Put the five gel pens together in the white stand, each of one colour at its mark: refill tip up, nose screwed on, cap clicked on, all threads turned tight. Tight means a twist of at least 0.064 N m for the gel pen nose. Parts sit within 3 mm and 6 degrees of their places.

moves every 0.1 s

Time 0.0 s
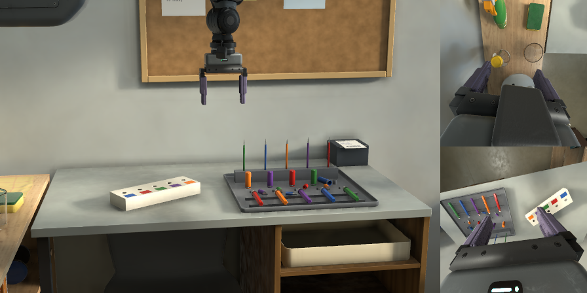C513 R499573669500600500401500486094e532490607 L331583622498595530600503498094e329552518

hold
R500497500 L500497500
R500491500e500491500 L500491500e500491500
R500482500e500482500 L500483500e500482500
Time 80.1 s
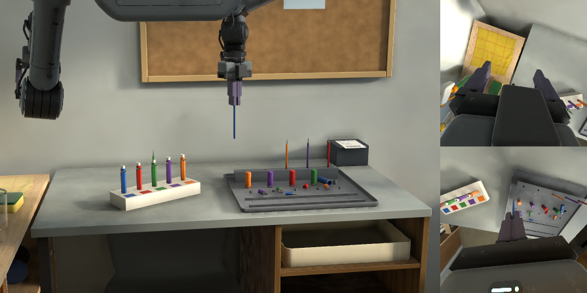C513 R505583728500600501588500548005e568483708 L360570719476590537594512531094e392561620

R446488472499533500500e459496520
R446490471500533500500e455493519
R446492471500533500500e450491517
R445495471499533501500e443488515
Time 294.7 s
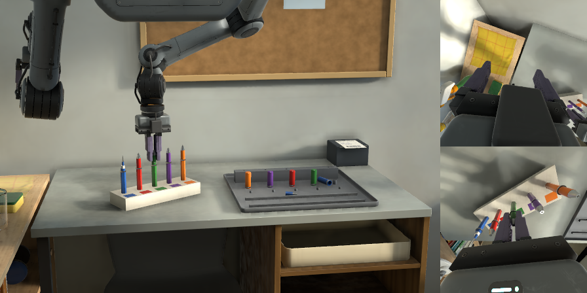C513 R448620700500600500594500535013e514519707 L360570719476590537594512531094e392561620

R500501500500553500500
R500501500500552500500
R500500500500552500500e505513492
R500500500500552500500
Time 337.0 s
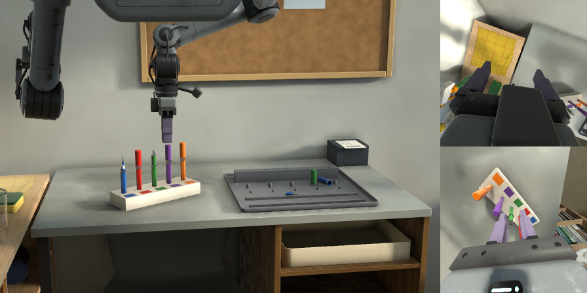C513 R462605699499600500515500401027e528507713 L360570719476590537594512531094e392561620

R557500515
R557501516e555488494
R558502517e554486491
R557503516e551487487
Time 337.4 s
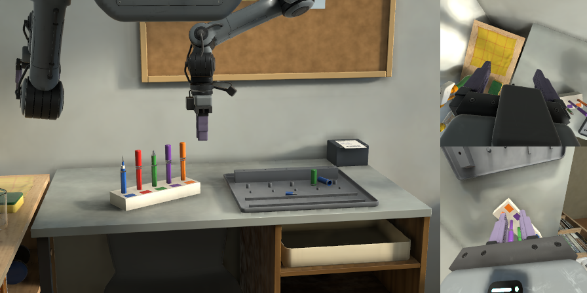C513 R484605705500600500515500401027e552502711 L360570719476590537594512531094e392561620

R557503515
R557504516
R557506516500501500500
R557507515
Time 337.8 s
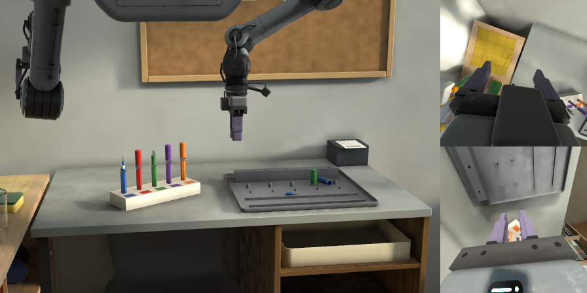C513 R509607712500600500515500401027e574498702 L360570719476590537594512531094e392561620

R557508515e534489477
R556509515e528489479
R556510516
R556512516
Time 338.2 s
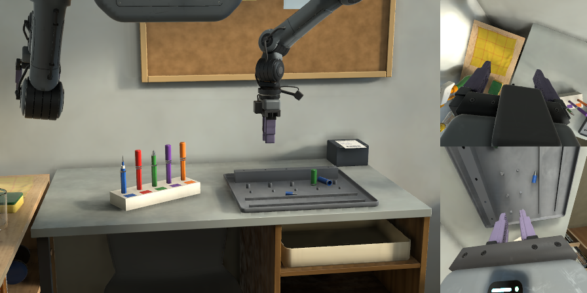C513 R534610719500600499514500401027e587494692 L360570719476590537594512531094e392561620

R555515515
R551517514
R547520513
R539522511e499505499
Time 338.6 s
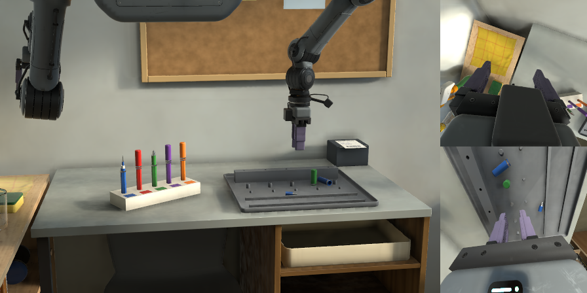C513 R560619726499600499514499401027e592495686 L360570719476590537594512531094e392561620

R531522508
R521522507
R514521504501501499500
R507517502
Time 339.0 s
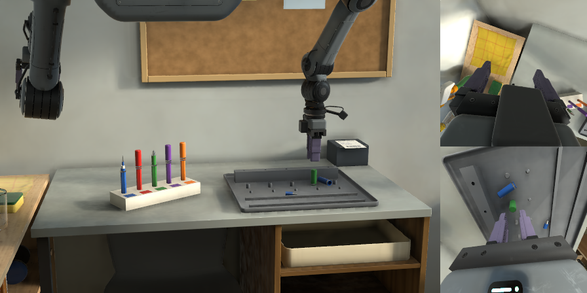C513 R570628729500600500514500401027e589499688 L360570719476590537594512531094e392561620

R503512501
R500506501
hold
R500500500
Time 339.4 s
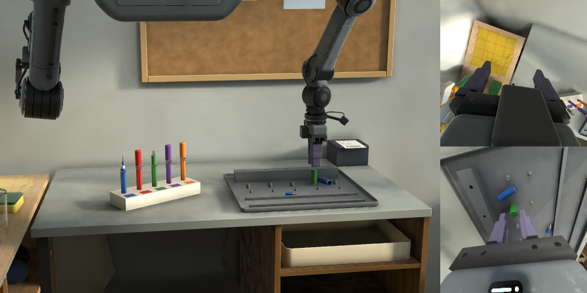C513 R571632729500600500513500401027e588502688 L360570719476590537594512531094e392561620

hold
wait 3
R499506500
R499512500
R499517499
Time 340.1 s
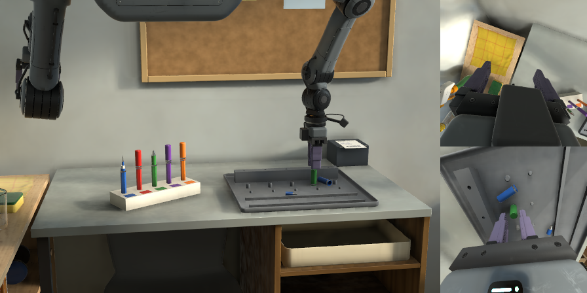C513 R570634729500600500513500401027e586503689 L360570719476590537594512531094e392561620

R500518500
R500516500
R499512500
R500507500
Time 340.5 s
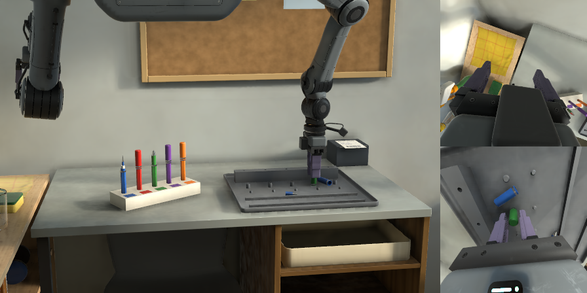C513 R570641729500600500513500401027e583508690 L360570719476590537594512531094e392561619

R500503500
hold
R501501500
R501501500500500500473
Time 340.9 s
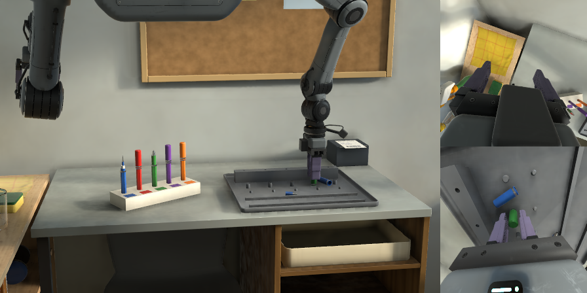C513 R570642729500600500513500401027e582509690 L360570719476590537594512531094e392561620

R500500500
hold
hold
hold
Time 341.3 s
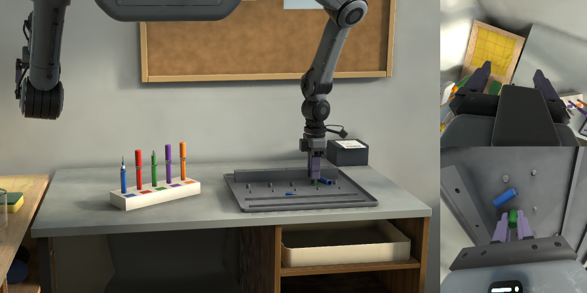C513 R570642729500600500513500401017e582509690 L360570719476590537594512531094e392561620

hold
hold
hold
R500492500
R500483500
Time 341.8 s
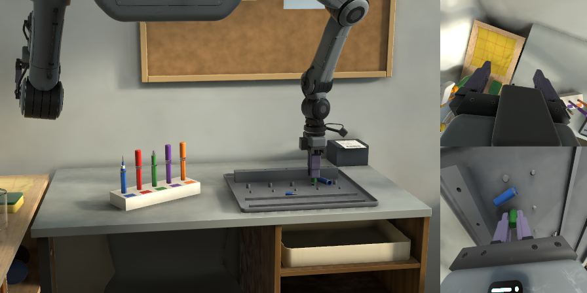C513 R570640729500600500514500401017e583508690 L359570719476590537594512531094e392561620

R498474500500500501500e513480497
R494468498e515476496
R485462497499499502500
R474460494
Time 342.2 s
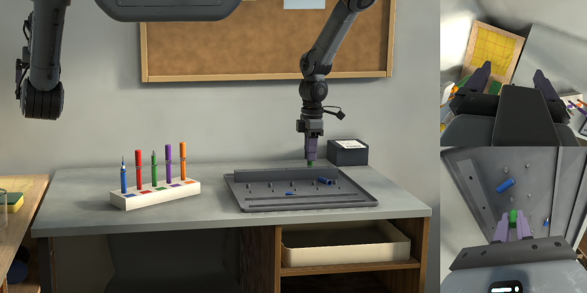C513 R567627728498600500514500401017e590498688 L360570719476590537594512531094e392561620

R462463491499500502500
R453467489499500503500
R448473488
R446477488500500502500e492495511
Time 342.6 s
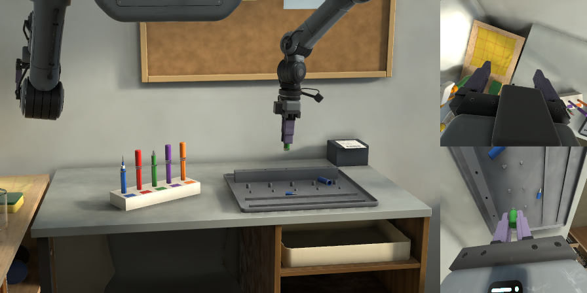C513 R548612724496600499514500401017e592493687 L360570719476590537594512531094e392561620

R443481487499500503500e487497516
R443484487499500503500e483502518
R443487487e478505521
R442489486500499502500e474505523
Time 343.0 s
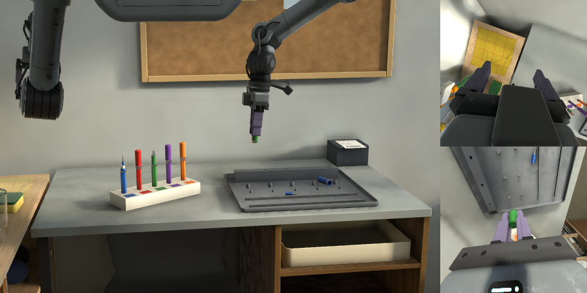C513 R520604717492600499514500401017e585493695 L360570719476590537594512531094e392561620

R441491486499499503500
R442492486499500503500
R441494486
R441495486500500502500e458509523
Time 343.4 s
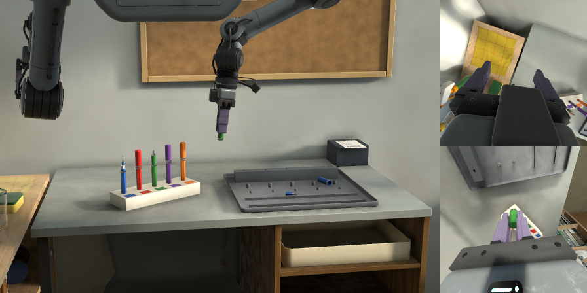C513 R494601711488599498515500401017e570497705 L360570719476590537594512531094e392561620

R440497487499500503500e455510520
R443498487499500503500e454511516
R445499487e454511513
R448501488500499502500e456512509
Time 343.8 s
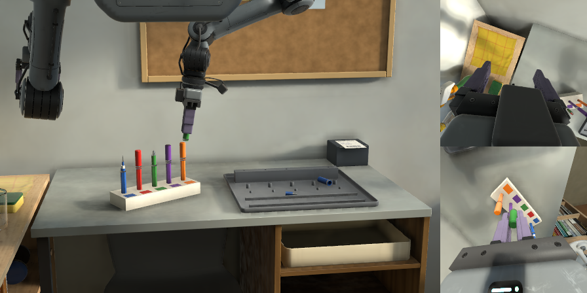C513 R472600706485599497515500401017e550502712 L360570719476590537594512531094e392561620

R454503489500499503500e462510505
R460503491500500503500
R468504492500500502500
R475505494500500502500
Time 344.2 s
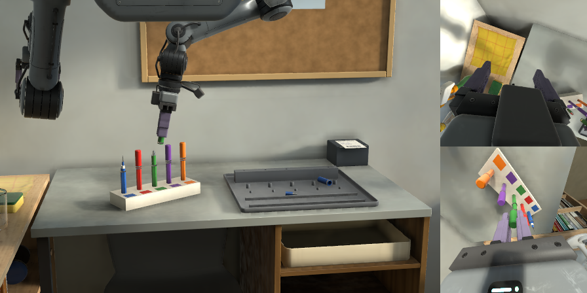C513 R454602702482598497515500401017e535506713 L360570719476590537594512531094e392561619

R484506497
R491506498500500501500
R496504499
hold
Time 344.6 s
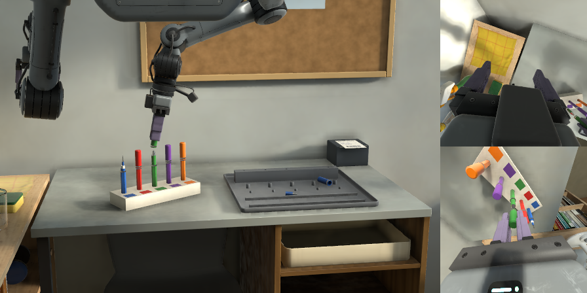C513 R449604700480598497515500401017e531509713 L360570719476590537594512531094e392561619

hold
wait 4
R501503500
R502507500
R502510500
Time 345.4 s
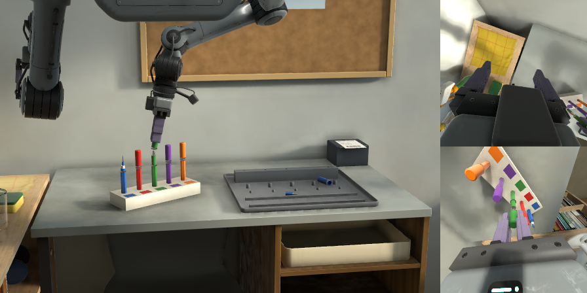C513 R450606700480598497515500401017e531509712 L360570719476590537594512531094e392561620

R501510500
R500509500
R500507500
R501505500
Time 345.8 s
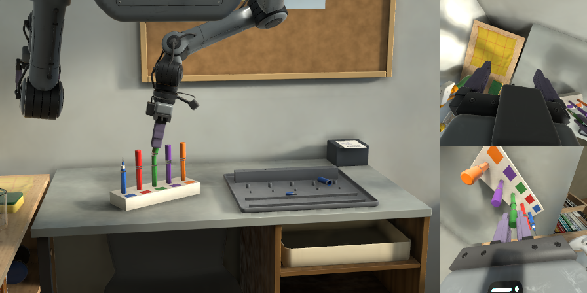C513 R450610701480598497515500401017e531511712 L360570719476590537594512531094e392561620

R500502500
R497501500
R493500499
hold
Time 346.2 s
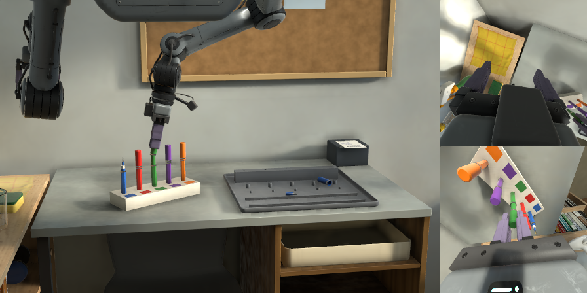C513 R448610700480598497515500401017e530512711 L360570719476590537594512531094e392561620

R498500499
R500501500
R500502500
R501503500
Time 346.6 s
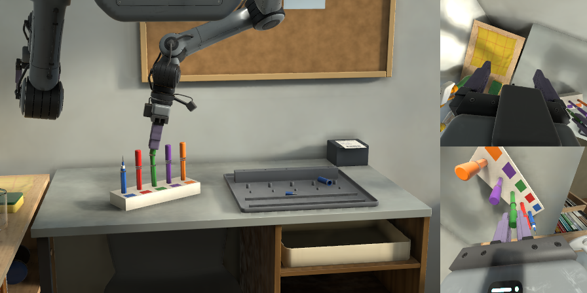C513 R448611700480598497515500401017e529512711 L360570719476590537594512531094e392561620

R502503501
R502502501
hold
hold
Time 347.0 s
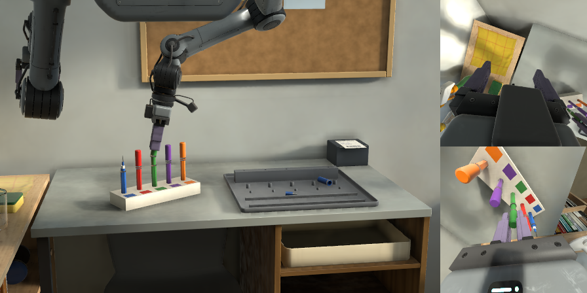C513 R449611700480598497515500401017e529513711 L360570719476590537594512531094e392561620

R500500500500500497500
R500500500501500494500
R499501500502500491500
R499502499501500490500
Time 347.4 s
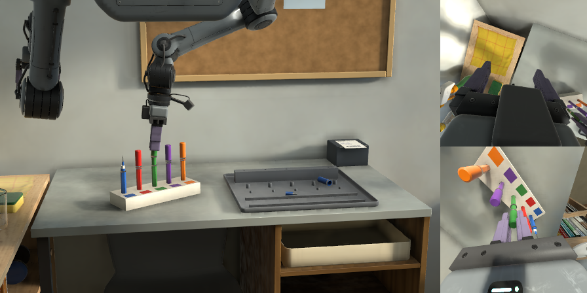C513 R448612700490599499515500401017e523512711 L360570719476590537594512531094e392561620

R498504499501500491500
R499505500501500493500e478498499
R500506500501500496500
R500507501501500498500
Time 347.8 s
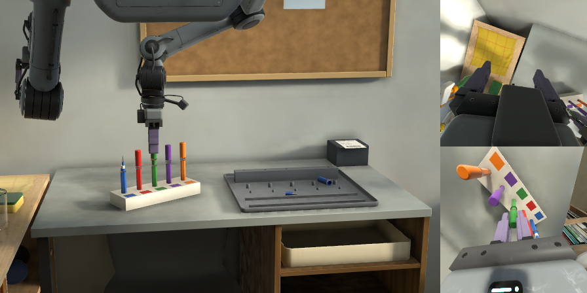C513 R448614700499600500515500401017e514512710 L360570719476590537594512531094e392561620

R500508500
R499508500
R500507500
R500506500
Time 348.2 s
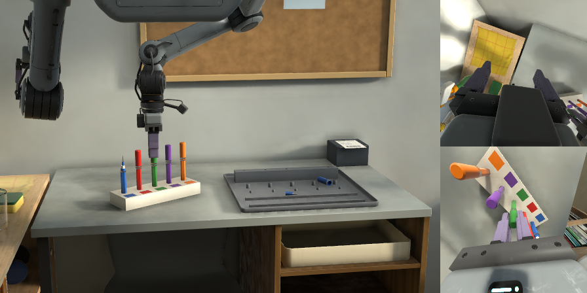C513 R448617700499600500515500401017e513514709 L360570719476590537594512531094e392561620

R500507500
R501508499
R501508499
hold
R501504499
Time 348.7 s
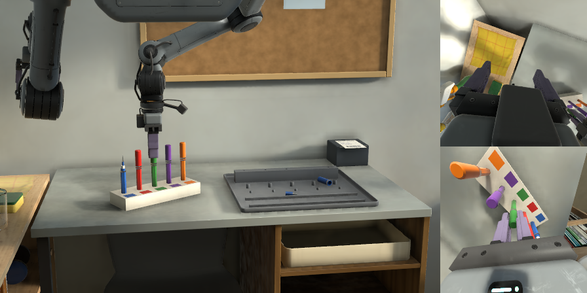C513 R448617701499600500515500401017e513514709 L360570719476590537594512531094e392561620

R501500499
R500497499
R500494500
hold
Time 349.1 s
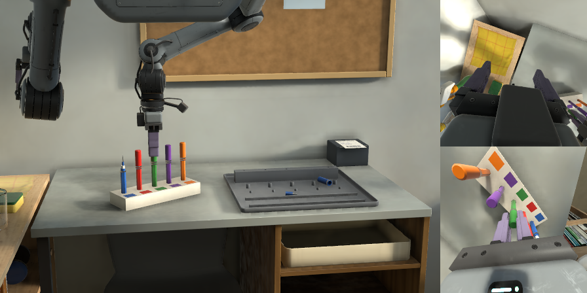C513 R448616700499600500515500401017e513513710 L360570719476590537594512531094e392561620

hold
hold
R500503500
R499505500500500500510
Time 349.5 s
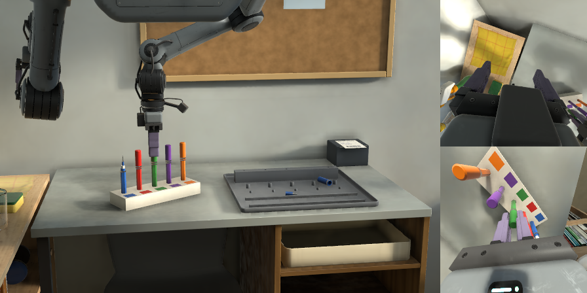C513 R448617700499600500515500401017e514513710 L360570719476590537594512531094e392561620

R499504500
hold
hold
hold
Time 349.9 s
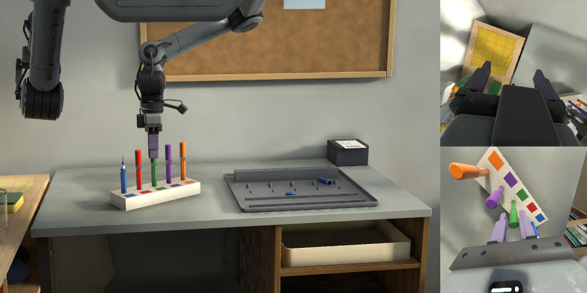C513 R448617700499600500515500401027e513514709 L360570719476590537594512531094e392561620

hold
hold
hold
R500492500
R502483500500500500513
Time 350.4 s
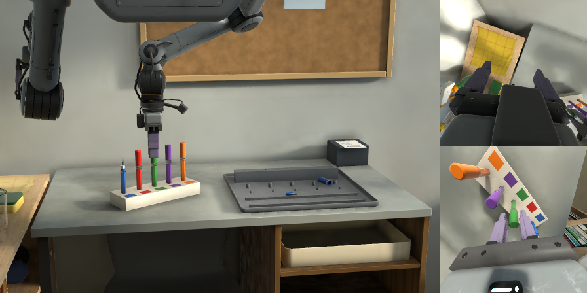C513 R448616700499600500515500401027e513513710 L360570719476590537594512531094e392561620

R508477501
R516477501500499500500
R532483501500496500500e531485509
R549492501499491499500e544486507
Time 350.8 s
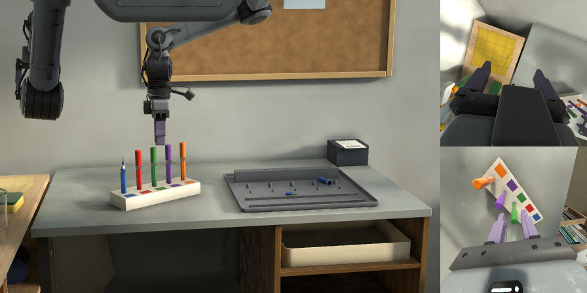C513 R453607701499600500517501401032e522508713 L359570719476590537594512531094e392561620

R559498502499486499500e553487503
R561501502500482500500e557487499
R562503501500481500500e557488494
R562504501500481500500e556486490
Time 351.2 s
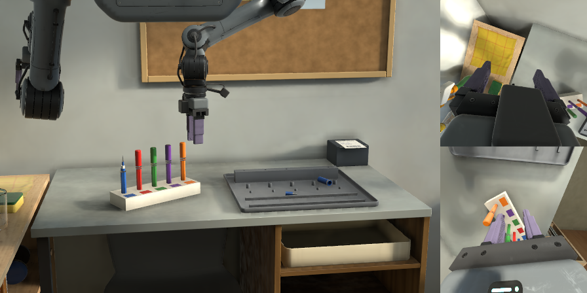C513 R482607702499600500542500409040e546502713 L360570719476590537594512531094e392561620

R562506502500480500500
R562508502500480500500
R561511502500481500500
R561514502500481500500
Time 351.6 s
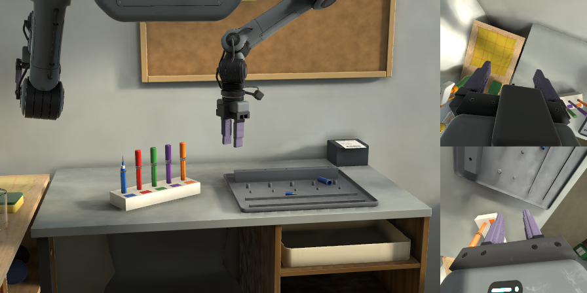C513 R509610703499600500566500425040e570497704 L360570719476590537594512531094e392561620

R559516502500480500500e543497469
R558519502500480500500e539500467
R555524501500480499500e532507467
R550527501501480500500
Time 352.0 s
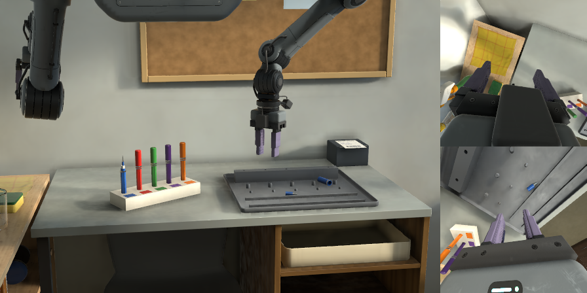C513 R532617703500600499583500445040e587497691 L360570719476590537594512531094e392561620

R540530501501480500500e514508481
R531530502501480500500e505512489
R519529501500482500500
R512525500500485500500
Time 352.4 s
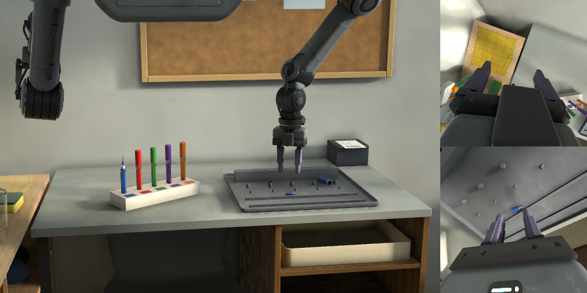C513 R548630704500600500596500472040e590502685 L360570719476590537594512531094e392561620

R505519501501489500500
R502514500501493500500
Re498506499
R499502500500499500500
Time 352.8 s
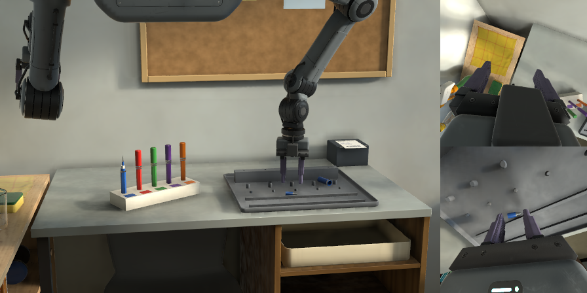C513 R550638704500600500599500487040e588505686 L360570719476590537594512531094e392561620

hold
hold
hold
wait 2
R500505499500498500500
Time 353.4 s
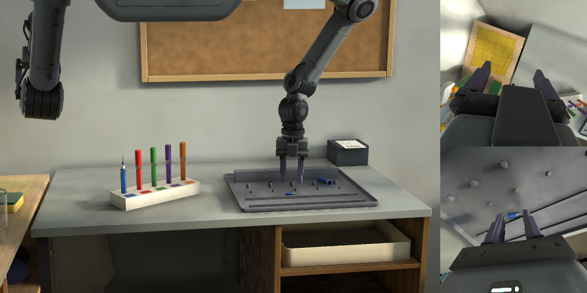C513 R550638704500600500599500487040e588506686 L360570719476590537594512531094e392561620

R499512499500496500500
R499516498
R499517500
R500515500
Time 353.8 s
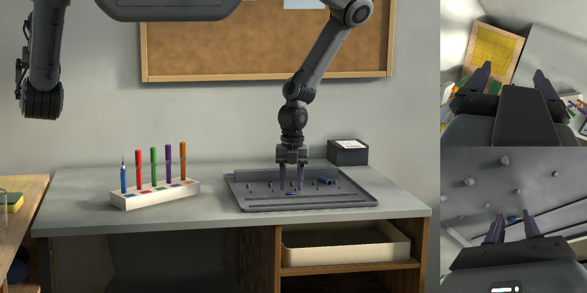C513 R550643704500600500600500490040e585510687 L360570719476590537594512531094e392561620

R500511500
R500506500
R500503500
R500501500
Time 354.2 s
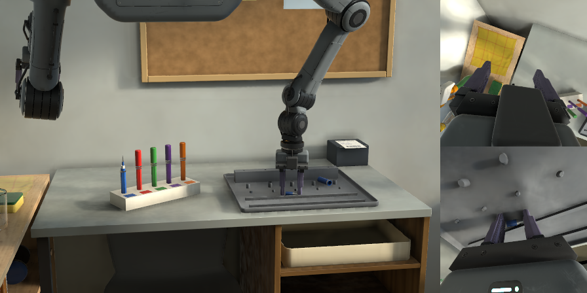C513 R550648704500600500600500490040e583512688 L360570719476590537594512531094e392561620

hold
R500500500500500500497
hold
hold
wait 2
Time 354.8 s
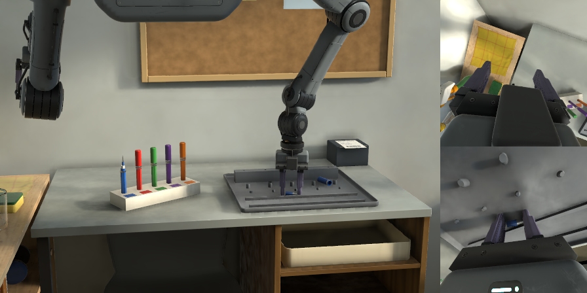C513 R550648704500600500600500490037e583512688 L360570719476590537594512531094e392561620

R500500500500500500497
hold
R500500500500500500497
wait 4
R500493500
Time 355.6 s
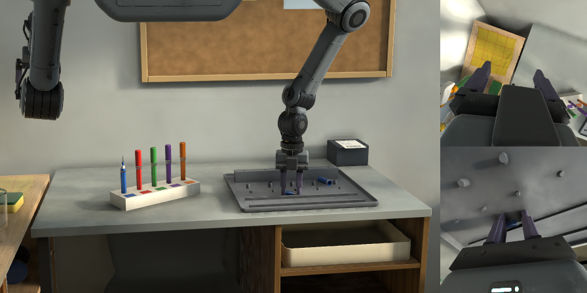C513 R550648703500600500600500490034e583512688 L360570719476590537594512531094e392561620

R500487501500499500500
R499486503500492500500
R497489503500483500500e504496498
R496494505500473500500
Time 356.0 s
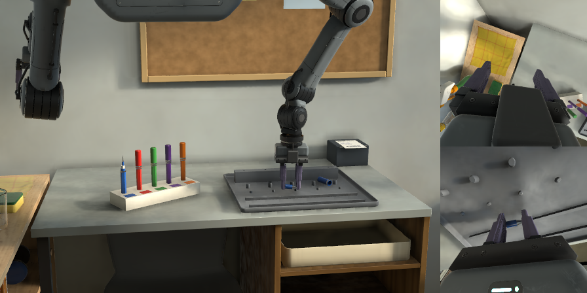C513 R549642705500600500600500503034e586509687 L360570719476590537594512531094e392561620

R495499506500465500500
R494501509500462500500e493502506
R493502508500462500500
R495503506500466500500e494503505
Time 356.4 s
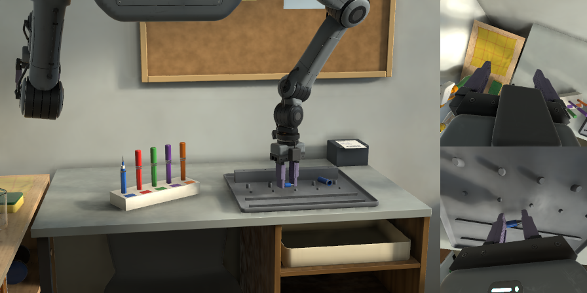C513 R547643707500600500583500555034e583509690 L360570719476590537594512531094e392561620

R495504507500471500500e494505503
R496506505500478500500
R497509503500486500500
R499510501500493500500
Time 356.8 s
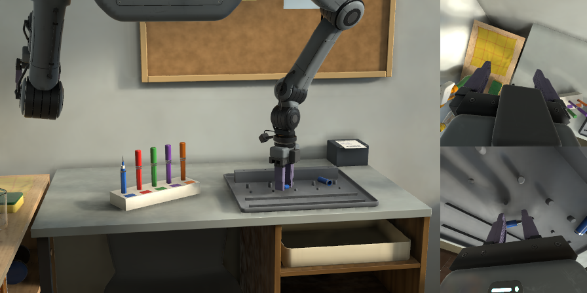C513 R545645710500600500561500579034e580511691 L360570719476590537594512531094e392561619

R500509500
hold
hold
hold
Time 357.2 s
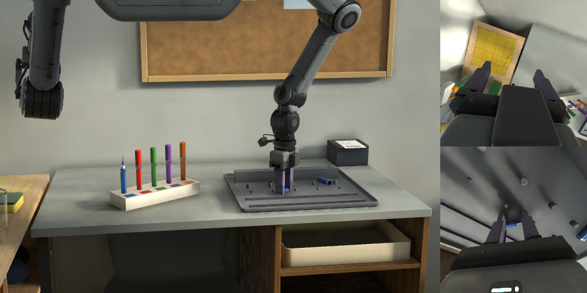C513 R545648710500600500558500581034e578513692 L360570719476590537594512531094e392561619

R500500500
hold
hold
R500500500500500500508
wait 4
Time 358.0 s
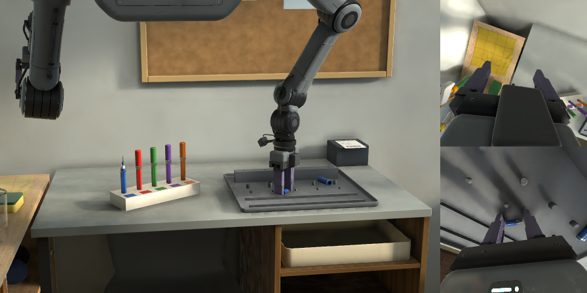C513 R545648710500600500558500581042e578513692 L360570719476590537594512531094e392561620

hold
hold
hold
R500493500
R501487500500501500497
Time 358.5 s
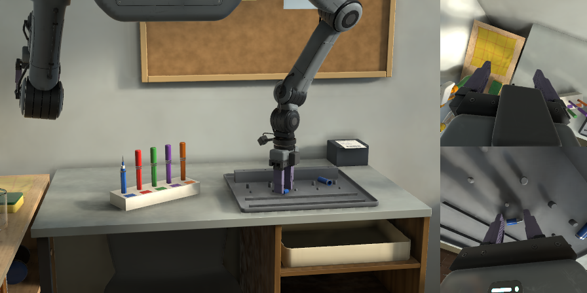C513 R545647710500600500558500581042e579512692 L359570719476590537594512531094e392561620

R501486501499509499500
R501490499497520497500
R501493498496532496500
R501495497494541496497
